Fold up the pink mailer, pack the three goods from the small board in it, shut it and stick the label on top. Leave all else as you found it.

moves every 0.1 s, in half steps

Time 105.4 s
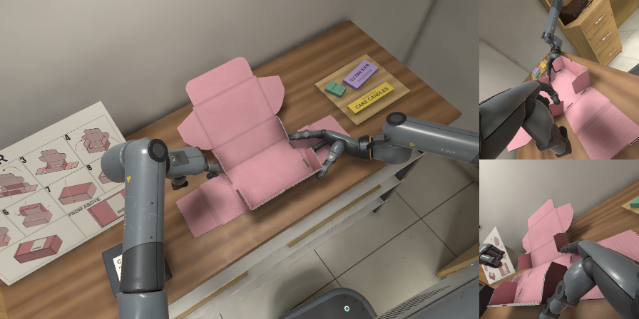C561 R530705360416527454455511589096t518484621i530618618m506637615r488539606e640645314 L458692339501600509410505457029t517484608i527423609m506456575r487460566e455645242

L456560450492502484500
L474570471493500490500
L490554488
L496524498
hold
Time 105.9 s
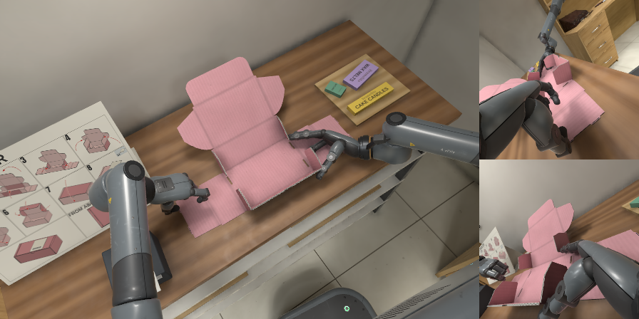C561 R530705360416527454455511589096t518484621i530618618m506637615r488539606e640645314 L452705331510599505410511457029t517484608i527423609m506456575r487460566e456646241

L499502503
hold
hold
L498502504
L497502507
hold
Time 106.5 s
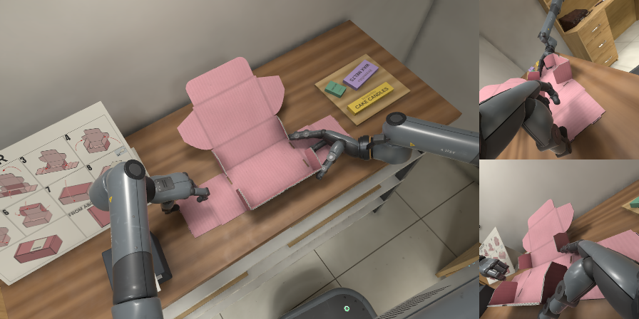C561 R530705360416527454455511589096t518484621i530618618m506637615r488539606e640645314 L452705331509599505410510457029t517484608i527423609m506456575r487460566e456646241

hold
L497508499500498500500
L495532492500486500500
L495554484499474498500
L496552491500480500500
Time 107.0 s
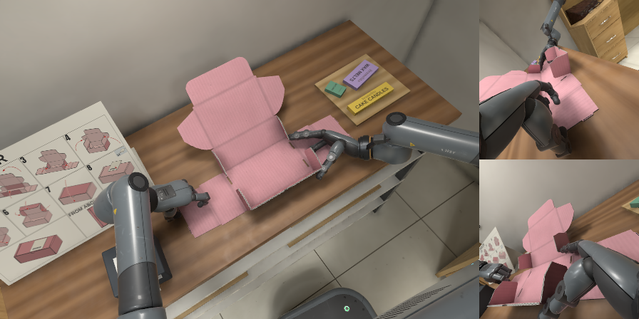C561 R530705360416527454455511589096t518484621i530618618m506637615r488539606e640645314 L451713329509599505416510447029t517484608i527423609m506456575r487460566e458648238

L500538500
L507520507
L513512508
L515510509
L515510509
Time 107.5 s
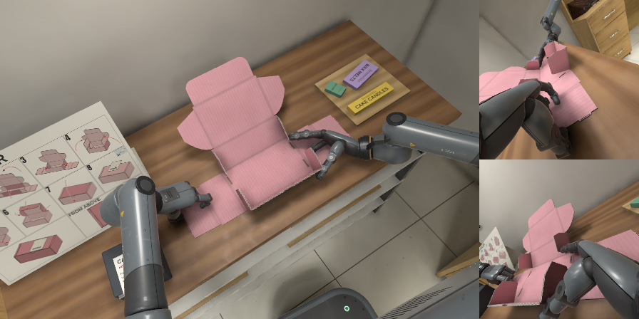C561 R530705360416527454455511589096t518484621i530618618m506637615r488540606e640645314 L452715330507600506417509445030t517486608i527423609m506456575r487460566e459649238

L515504509
R498512497496500500500 L514498507t500498500
L513492508
L513486508t500496498
L515478509t501495498
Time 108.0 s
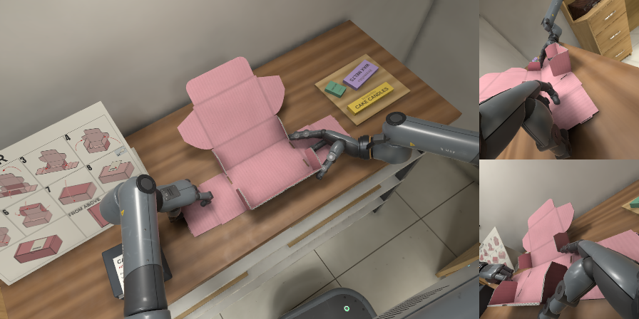C561 R530705360416528454455511589096t518484621i530618618m506637615r488539606e640644314 L453712330507600505417509445032t516488610i527423609m506456575r487460566e459649237

L517474508t501494497
L519472511
Rr500499499 L523472514t502493496
L528472518
Rr500499499 L533476517t501494497
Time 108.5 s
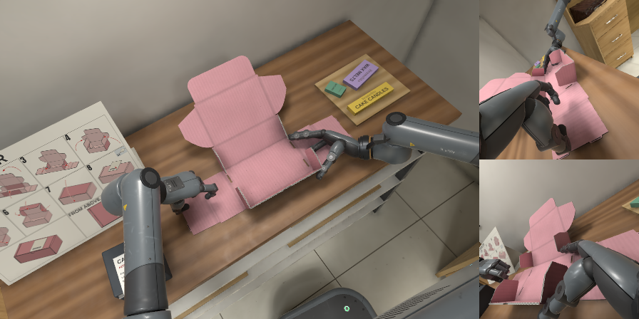C561 R530705360416527454455511589096t518484621i530618618m506637615r488538605e640645314 L458705333508599506417510446025t518481606i527423609m506456575r487460566e458649237

L523476516t500501501
Rr500501500 L518478512t499504502
R500512496r500502501 L493482497
L472490482
L467516483
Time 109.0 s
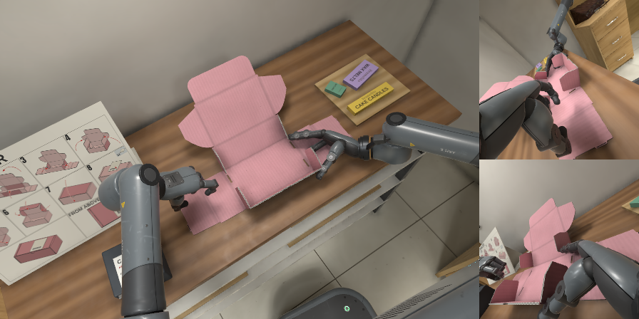C561 R530705360416527454455511589096t518484621i530618618m506637615r488539605e640645314 L457700332508599506416510446028t517484608i527423609m506456575r487460566e457648236

L474544489
L477556491
L481552493
L503538505
R501512497 L526522519
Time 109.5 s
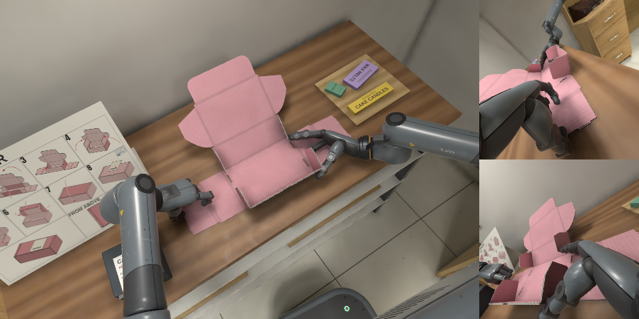C561 R529705360416527454455511589096t518484621i530618618m506637615r488539605e640645314 L455712331509599506416511446029t517484608i527423609m506456575r487460566e459649237

L524510518
hold
hold
hold
hold
hold
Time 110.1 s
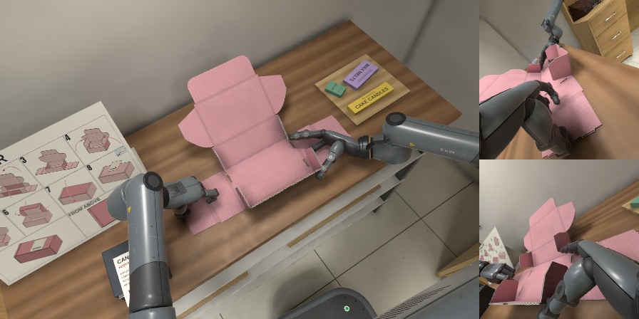C561 R529705360416527454455511589096t518484621i530618618m506637615r488539605e640645314 L457713332508599506416510446029t517484608i527423609m506456575r487460566e460650238

L510476508
L520450513
L530432521
L540428524e503500508
L550432530e505502516
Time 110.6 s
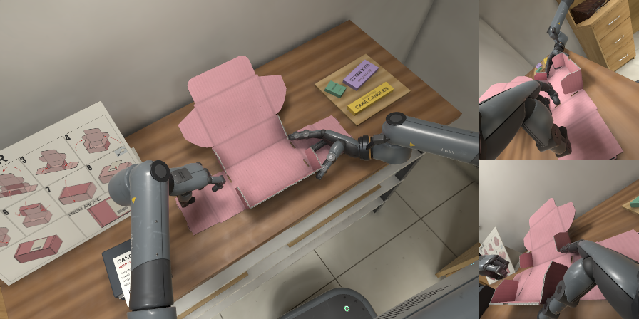C561 R529705360416527454455511589096t518484621i530618618m506637615r488539605e640645314 L464699336508599506416510446029t517484608i527423609m506456575r487460566e459650238

L557442537
L561454539
L560468537
L560480537499500498500
L553488535
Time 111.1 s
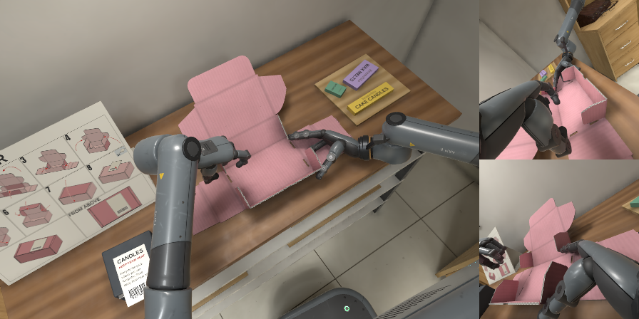C561 R529705360416527454455511589096t518484621i530618618m506637615r488539605e640645314 L480687346509599506416510446029t517484608i527423609m506456575r487460566e462650246

L513500508
L470508484
L448512472
L447514473
L447528473
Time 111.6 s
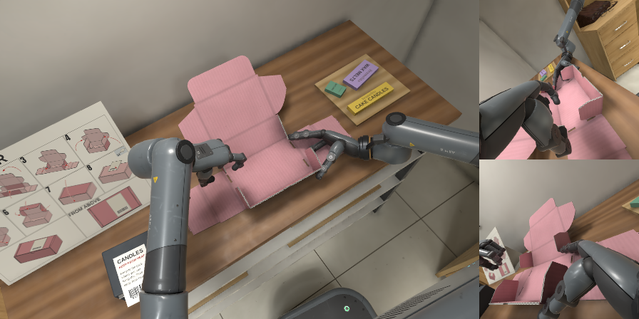C561 R529705360416527454455511589096t518484621i530618618m506637615r488539605e640645314 L475689342509599506417511446029t517484608i527423609m506456575r487460566e460650243

L444542472
L444550472
L448542474500502500500
L464498485500508500500
L481454496500516500500
